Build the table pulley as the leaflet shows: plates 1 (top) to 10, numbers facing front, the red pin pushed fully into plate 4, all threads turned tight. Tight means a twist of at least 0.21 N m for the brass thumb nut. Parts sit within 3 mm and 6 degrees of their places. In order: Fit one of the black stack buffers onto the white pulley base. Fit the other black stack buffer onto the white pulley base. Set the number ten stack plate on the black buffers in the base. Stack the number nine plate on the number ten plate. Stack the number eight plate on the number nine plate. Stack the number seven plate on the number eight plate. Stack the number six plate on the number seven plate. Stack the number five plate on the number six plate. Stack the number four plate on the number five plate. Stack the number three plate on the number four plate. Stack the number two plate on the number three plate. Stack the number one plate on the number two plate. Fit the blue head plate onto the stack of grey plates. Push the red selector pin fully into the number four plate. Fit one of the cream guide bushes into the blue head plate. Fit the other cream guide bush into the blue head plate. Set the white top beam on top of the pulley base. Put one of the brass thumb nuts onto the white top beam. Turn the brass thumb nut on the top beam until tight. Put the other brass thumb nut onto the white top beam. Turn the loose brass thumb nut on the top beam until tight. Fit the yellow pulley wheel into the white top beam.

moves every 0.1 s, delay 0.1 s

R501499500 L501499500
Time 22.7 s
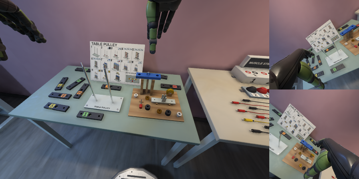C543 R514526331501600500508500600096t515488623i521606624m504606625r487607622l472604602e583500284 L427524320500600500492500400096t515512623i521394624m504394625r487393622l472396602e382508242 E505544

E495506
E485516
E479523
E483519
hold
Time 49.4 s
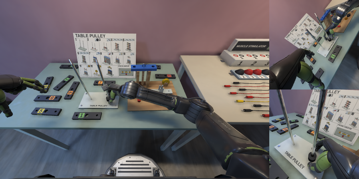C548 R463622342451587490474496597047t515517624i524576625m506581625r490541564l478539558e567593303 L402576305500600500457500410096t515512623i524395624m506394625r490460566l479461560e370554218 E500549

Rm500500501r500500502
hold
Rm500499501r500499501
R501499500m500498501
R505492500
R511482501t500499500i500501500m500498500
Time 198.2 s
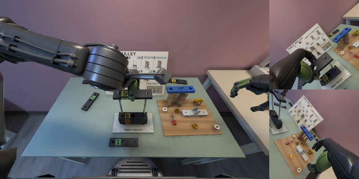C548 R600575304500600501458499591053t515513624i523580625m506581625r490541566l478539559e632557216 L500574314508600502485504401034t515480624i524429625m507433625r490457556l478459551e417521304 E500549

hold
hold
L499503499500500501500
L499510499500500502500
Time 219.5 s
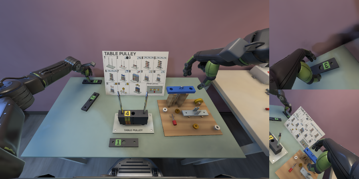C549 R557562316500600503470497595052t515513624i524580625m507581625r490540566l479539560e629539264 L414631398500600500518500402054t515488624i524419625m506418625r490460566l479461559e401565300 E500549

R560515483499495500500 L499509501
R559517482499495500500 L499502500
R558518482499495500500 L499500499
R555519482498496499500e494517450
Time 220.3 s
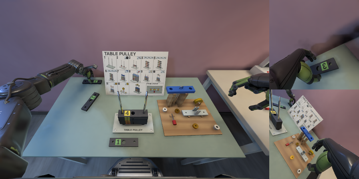C548 R600575304499600500459500591052t515513624i524580625m507581625r490540566l479539560e632556217 L414635400500600501520501402054t515488624i524419625m506418625r490460566l479461559e405567303 E500549

R500499499500500499500
hold
hold
hold
hold
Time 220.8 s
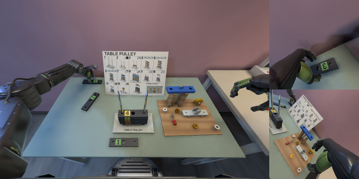C548 R601575304500600500459500591052t515513624i524580625m507581625r490540566l479539560e632557216 L414635400500600501520501402054t515488624i524419625m506418625r490460566l479461559e405567303 E500549

R498499499 L498499500
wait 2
R499498499
hold
L499500499
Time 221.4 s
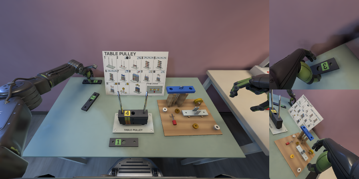C548 R600575304500600499459500591052t515513624i524580625m507581625r490540566l479539560e632556216 L413635400500600501520501402054t515488624i524419625m506418625r490460566l479461559e405567303 E500549

L498503498
L497506498
L497510498
L498513499
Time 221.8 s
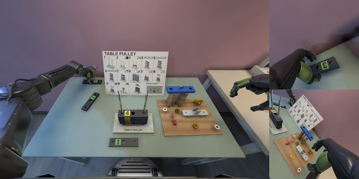C548 R601575304500600500459500591052t515513624i524580625m507581625r490540566l479539560e632556216 L412638400500600501520501402054t515488624i524419625m506418625r490460566l479461559e405569303 E500549

L499511499
L500507499
hold
hold
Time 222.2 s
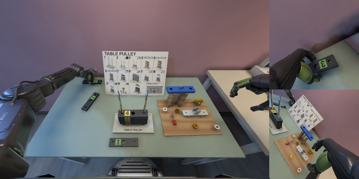C548 R600575304500600500459500591052t515513624i524580625m507581625r490540566l479539560e632556217 L412641400500600501520501402054t515488624i524419625m506418625r490460566l479461559e407571303 E500549

R499499499 L499501499
Lt500495500i500505500m500505500
hold
Li500505500m500505500
Lt501495500i500505500m500505500
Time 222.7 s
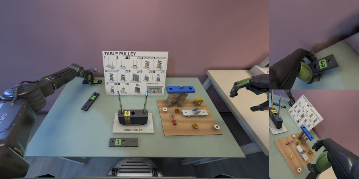C548 R600575304500600500459500591052t515513624i524580625m507581625r490540566l479539560e632557217 L412641400500600501520501402048t514486624i524423626m506423625r490460566l479461559e407571303 E500549

Li500505500m500505500
Lt501500500i500505500m500505500
Lt500501500i500506500m501500500
Li500506500
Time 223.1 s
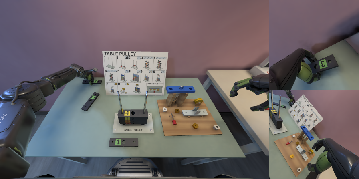C548 R600575304500600500459500591052t515513624i524580625m507581625r490540566l479539560e632556216 L412641400500600501520501402042t515485624i524430626m506426626r490460566l479461559e407571303 E500549

Li500506500
Lt500493500i499503499m500504499r500500499
Lt501481497i499508497m499510497r500500497l500500498
Lt502471493i498512495m499515495
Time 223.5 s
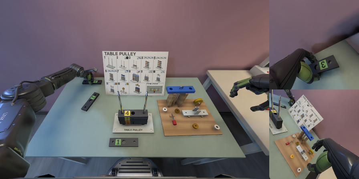C548 R600575304500600500459500591052t515513624i524580625m507581625r490540566l479539560e632556217 L412641400500600501520501402038t515483624i524433625m506429625r490460565l479461559e407571303 E500549

Lt503470492i498514495m499513495r500500497l501500497
Lt503469492i498515496m500514496r500500497
Lr500500497l501499497
Lr500500497
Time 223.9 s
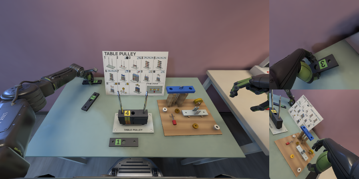C548 R600575304500600500459500591052t515513624i524580625m507581625r490540566l479539560e632557217 L412641400500600501520501402035t515481624i523434625m506430624r490460562l479461556e407571303 E500549

L499501500i498515495r500500497l500500498
Lr500500497l500500498
hold
hold
Lr499499498l500499499
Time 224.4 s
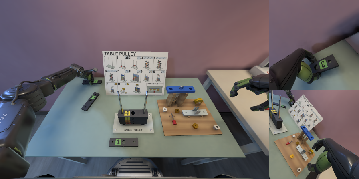C548 R600575304500600500459500591052t515513624i524580625m507581625r490540566l479539560e632556217 L412641400500600501520501402034t515481624i523434625m507431625r490460557l479460552e407571303 E500549

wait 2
L499498500r500498499l500499499
L499494500
L498487500501501500500
L497479499501503500500
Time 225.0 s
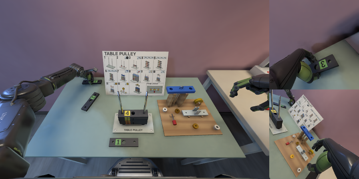C549 R601575304500600499459500591052t515513624i524580625m507581625r490540566l479539560e633556216 L412641399500600500519500402034t515481624i523434625m507431625r490458556l478458551e407571303 E500549

L494473497501508500500
L489471494501514500500
L484474486500521500500
L482480476500527500500
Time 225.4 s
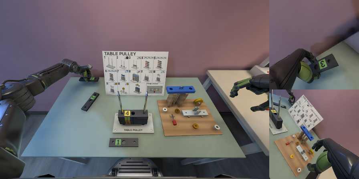C549 R600575304500600500459500591052t515513624i524580625m507581625r490540566l479539560e632557216 L408630397500600501499501400034t515481624i523434625m507430625r490458556l478458551e398566298 E500549

L484488462500529499500
L489495451500529499500e464500462
L494500442500529499500e465500458
L498503438500529499500e470501458
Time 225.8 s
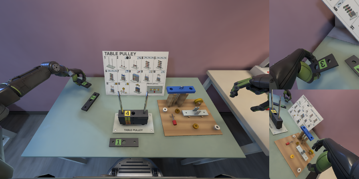C548 R601575304500600499459500591052t515513624i524580625m507581625r490540566l479539560e633556216 L403628377500600502457502410034t515481624i523434625m507430625r490458556l478458551e383566283 E500549

L500505436500529499500e475500460
L500506435499530499500e479497461
L500506435499530500500e482494462
L500506435499529500500e485492465
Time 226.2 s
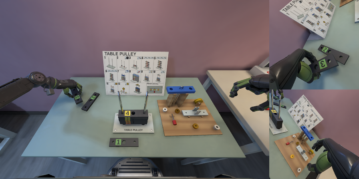C548 R601575304500600499459500591052t515513624i524580625m507581625r490540566l479539560e633556216 L403631354501600501426502433034t515481624i523434625m507430625r490458556l478458551e375566269 E500549

L500506436499529499500e489492470
L500507439499528499500e491490472
L500510451499523499500
L501514464498516499500
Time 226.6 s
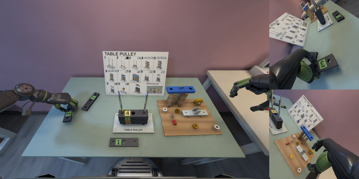C548 R601575304500600500459500591052t515513624i524580625m507581625r490540566l479539560e633556217 L403635326502600502404502471034t515481624i523434625m507430625r490458556l478458551e369561253 E500549

L501516480498509500500
L500516493
L500511499
L500505500
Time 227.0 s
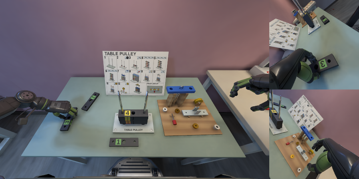C548 R601575304500600500459500591052t515513624i524580625m507581625r490540566l479539560e633556217 L403641321502600500402502479034t515481624i523434625m507430625r490458556l478458551e369562253 E500549

hold
L500502499
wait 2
L500503499t500484497i499507498m499507498
Lt500501500i500501500m500501500
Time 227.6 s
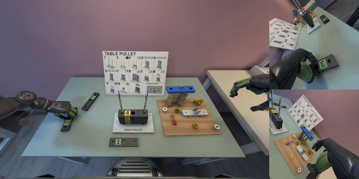C548 R601575304500600500459500591052t515513624i524580625m507581625r490540566l479539560e633557217 L402641321501600500402501479034t515481624i523434625m507430625r490458556l478458551e369563253 E500549

Lt500502500i500498500m500498500
Lt500504500i500497500m500496500
Lt500509500i500487500m500490500r500501502l500501501
Lt500510500i500484500m500489500r500503503l501503503
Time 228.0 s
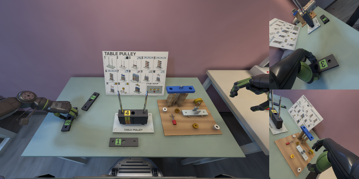C548 R600575304500600500459500591052t515513624i524580625m507581625r490540566l479539560e632556217 L403641321501600500402501479040t515483624i524430626m507427625r490458556l478458551e369563253 E500549

Lt500510500i500489500m500493500r500501506l501502505
Lt500508500i500497500r500501504
Lr500500503l500500502
Lr500500502l500500502
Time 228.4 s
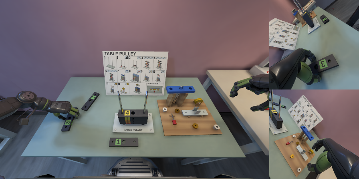C548 R600575304500600500459500591052t515513624i524580625m507581625r490540566l479539560e632556217 L403641321501600500402501479058t515491624i524418626m507418625r490460562l479461556e369563253 E500549

Lt500503500r500500502
Lr500500502
Lt500501500r500500502l500500502
Lr500500502
Lt500500501r500500502
L499498499t500499501l501500501
L499490500500499499500
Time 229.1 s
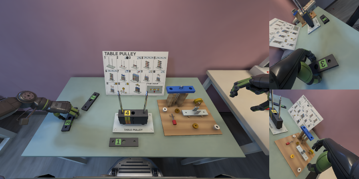C548 R601575304500600500459500591052t515513624i524580625m507581625r490540566l479539560e633557217 L403641321501600500402501479059t515492625i524418626m507418625r490460566l478461559e369562253 E500549

L499475502500495499500t500498500m500501500
L497460505500488500500t501492499i500503499m500503499r500500498l500500499
L496451508500481500500t500501500i500500499m499500500r499500500l500500501
L495450510500475500500t500495500i500502500m500502500r500500499l500500499
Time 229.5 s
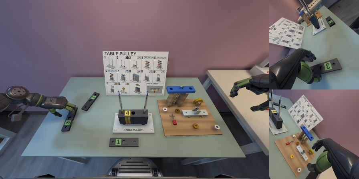C548 R601575304500600500459500591052t515513624i524580625m507581625r490540566l479539560e633556217 L402629322501600500406502467053t515488625i524420625m507420625r490460565l479461559e368559249 E500549

L494450512500471500500t500501500i500497501m500498501r500500501l500500501
L494450513500470500500i500498500m500498500
L494451513500470500500i500498500
L494451513500470500500t500501500
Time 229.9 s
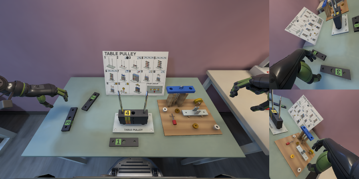C548 R601575304500600500459500591052t515513624i524580625m507581625r490540566l479539560e633556217 L399607328501600501428501431055t515488625i524418625m506418625r490460566l479461560e367551241 E500549

L494452512500470500500
L495454511500470500500
L495461508500469500500
L495473502499469500500
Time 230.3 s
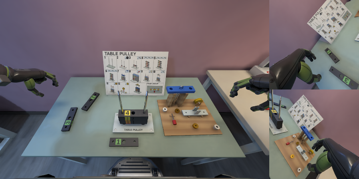C548 R601575304500600500459500591052t515513624i524580625m507581625r490540566l479539560e633556217 L396587332499600502465502406056t515488625i524418625m506417625r490460566l479461560e367549238 E500549

L497488497499469500500
L500504493500470500500
L502519491500470500500
L504529491499470500500
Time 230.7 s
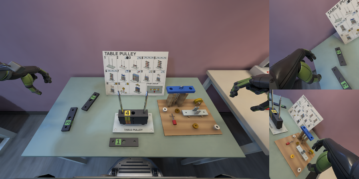C548 R601575304500600500459500591052t515513624i524580625m507581625r490540566l479539560e633556217 L395586330498600502516502401056t515488625i524418625m506417625r490460566l479461560e367548237 E500549

L506535492499470500500
L507537493499469500500
L506537494499469501500
L506537494499470501500
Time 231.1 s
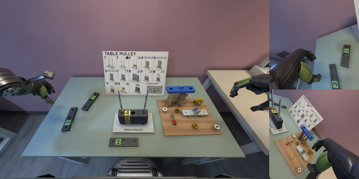C548 R601575304500600500459500591052t515513624i524580625m507581625r490540566l479539560e633556217 L398599327497600500553501415056t515488625i524418625m506417625r490460566l479461560e367551242 E500549

L506537493499470500500e505521530
L506537493499470500500e508520532
L506537493500470501500
L506537493500471501500
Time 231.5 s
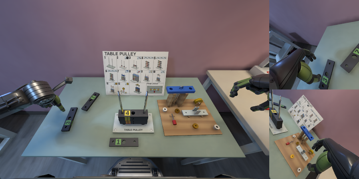C548 R601575304500600500459500591052t515513624i524580625m507581625r490540566l479539560e633557217 L400618323497600498588502452056t515488625i524418625m506417625r490460566l479461560e370563258 E500549

L505536494499476500500
L503534496499483500500
L501528498499491500500
L501518499500497500500
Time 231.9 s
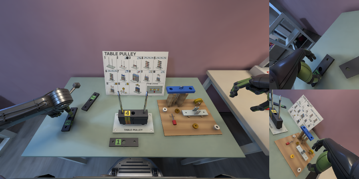C548 R601575304500600500459500591052t515513624i524580625m507581625r490540566l479539560e633557217 L402631321497600497597502476056t515488625i524418625m506417625r490460566l479461560e374570264 E500549

L500509500
L500504500
hold
hold
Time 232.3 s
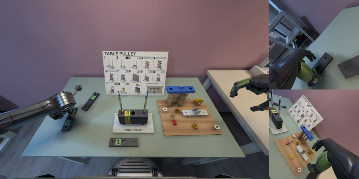C548 R601575304500600500459500591052t515513624i524580625m507581625r490540566l479539560e633557217 L402635321497600497597502477056t515488625i524418625m506417625r490460566l479461560e375573265 E500549

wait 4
L500500501
hold
hold
hold
L498503500500498500500
L497507500500496500500
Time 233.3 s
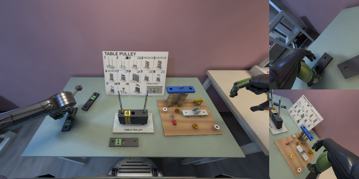C548 R601575304500600500459500591052t515513624i524580625m507581625r490540566l479539560e633556217 L402635321497600497597502477056t515488625i524418625m506417625r490460566l479461560e375573265 E500549

L498512500500495500500
L498514500500496500500
L499512500
L500507501
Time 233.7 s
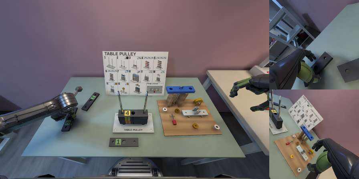C548 R601575304500600500459500591052t515513624i524580625m507581625r490540566l479539560e633557217 L401640321497600497599502483056t515488625i524418625m506417625r490460566l479461560e376576266 E500549

L500503500
hold
hold
Lt500495500i500505500m500505500
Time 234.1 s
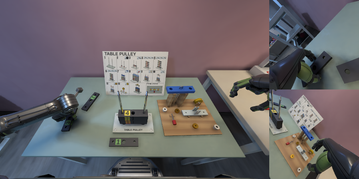C548 R600575304500600500459500591052t515513624i524580625m507581625r490540566l479539560e632557217 L401641322498600497599502483056t515488625i524418625m506417625r490460566l479461560e376576266 E500549

hold
Lm500505500
Lt500495500i500505500m500505500
L499502500i500505500m500505500
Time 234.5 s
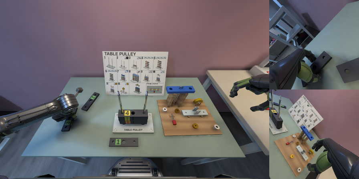C548 R600575304500600500459500591052t515513624i524580625m507581625r490540566l479539560e632557217 L401641322498600497599502483049t515486625i524422626m506423625r490460566l479461560e376576266 E500549

Lt500495500i500505500m500505500
Li500506500m500505500
Lt501495500i500506500m500505500
Lt501494500i500501500m500505500
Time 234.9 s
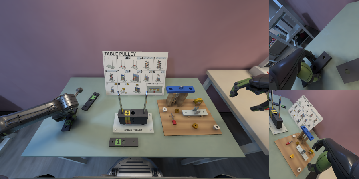C548 R600575304500600500459500591052t515513624i524580625m507581625r490540566l479539560e632557217 L401641322497600497599502483041t514484625i524426626m506430625r490460566l479461560e376576266 E500549

Lt501494500m500505500
Lt501494500m500500499
Lt501492499i499506499m500503499l500500499
Lt502481496i499512498m500509497r500500497l500500498
Lt503471492i498517496m500515495l501500497
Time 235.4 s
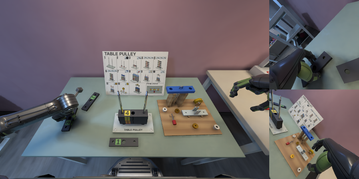C548 R600575304500600500459500591052t515513624i524580625m507581625r490540566l479539560e632557217 L401641322498600497599502483038t514482625i524427626m506431625r490460566l478461559e376576266 E500549

Lt503469491m499514494r500500497
Lt503468490i498517496m499515494r500500497l501499497
Lr500500497
Lm500515494r500500497l501500498
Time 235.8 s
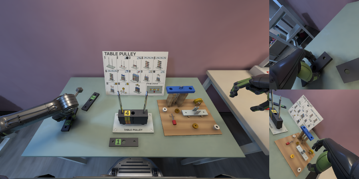C548 R600575304500600500459500591052t515513624i524580625m507581625r490540566l479539560e632557217 L401641322498600497599502483035t515480624i523429625m506433625r490460562l479460556e376576266 E500549

Lr500500497l500500498
hold
Lr500499497l500500498
hold
Ll500499498
hold
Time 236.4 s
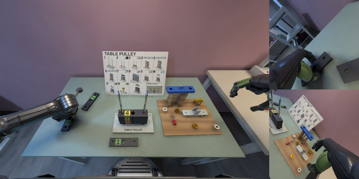C548 R600575304500600500459500591052t515513624i524580625m507581625r490540566l479539560e632557217 L401641322497600497599502483035t515480624i523429625m506433625r490459557l479460552e376576266 E500549

Lr499499499
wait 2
L499497499t502469491r500498499l500499499
L500491500
L504479501500503500500
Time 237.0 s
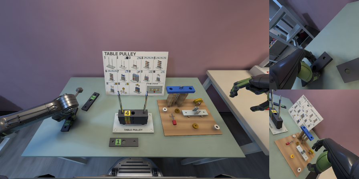C548 R601575304500600500459500591052t515513624i524580625m507581625r490540566l479539560e633556217 L401641321497600497599502483035t514480624i524429626m507432625r490458556l478459551e376576266 E500549

L512467502500507500500
L524457503500512500500e501489510
L535453505500518500500e504490516
L541451506500522500500e508491521
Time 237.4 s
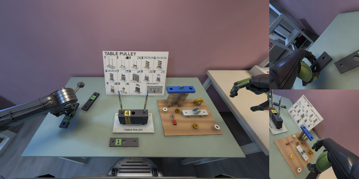C548 R601575304500600500459500591052t515513624i524580625m507581625r490540566l479539560e633556217 L409626322497600497595502470035t513480624i524430626m507432625r490457556l478458551e376572268 E500549

L543452506500522500500e509481527
L544452506500523500500e512468532
L544453505500523501500e514466532
L544453504500523501500t505469491m499516494e516467530
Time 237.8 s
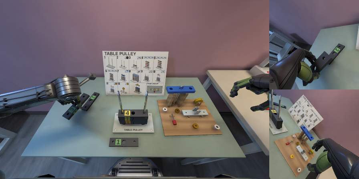C548 R601575304500600500459500591052t515513624i524580625m507581625r490540566l479539560e633556217 L430604325495600499577503437035t513480624i524430626m507432625r490457556l478458551e381561282 E500549

Re500500500 L545453503500523500500e518460527
L545454501500523500500e520450523
L546454499500524500500e522443517
L546454498500524500500e523441510
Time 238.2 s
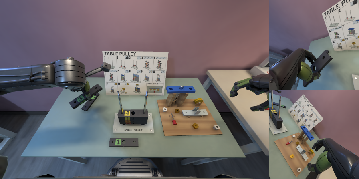C548 R600575304500600499459500591052t515513624i524580625m507581625r490540566l479539560e632556217 L448587326494600500554503416035t515480624i524429626m506432626r490457556l478458551e388547290 E500549

L546454497500523499500e524449506
L547456496501523499500e525464508
L548460495501523499500e526475510
L550469490500523499500e529482513
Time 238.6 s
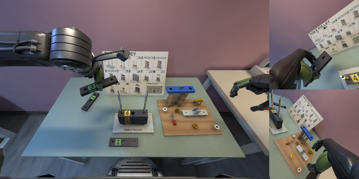C548 R600575304500600500459500591052t515513624i524580625m507581625r490540566l479539560e632556217 L468569325495600503522504402035t515480624i524429626m506433626r490457556l478458551e398526295 E500549

L552479484500523499500e532485514
L548491480501520500500e531489514
L540499481501517499500e528494512
L524504487500511499500t502469491m499516493e517499508
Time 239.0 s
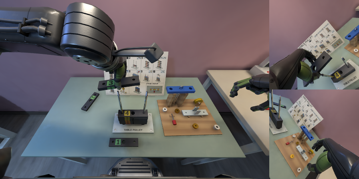C548 R600575304499600500459500591052t515513624i524580625m507581625r490540566l479539560e632556217 L492563317496600505487504401035t515480624i524429626m506433626r490457556l478458551e414519302 E500549

L510504494500505499500
L501503499
L499500500
hold
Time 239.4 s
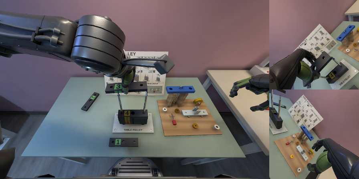C548 R600575304500600500459500591052t515513624i524580625m507581625r490540566l479539560e632556217 L495565316497600505483504402035t514480624i523429626m506433626r490457556l478458551e416519303 E500549

hold
hold
hold
L498498499
hold
